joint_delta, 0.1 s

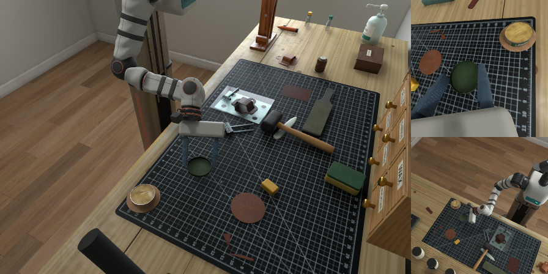R joints -16 30 104 -23 -76 -97, 358 -467 66, 29 -73 -62, -93 -38 0, 72. Torso joints 904. Camera 645 -907 691, -32 63 -71, 89 45 0

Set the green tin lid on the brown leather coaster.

R560523441549585417495
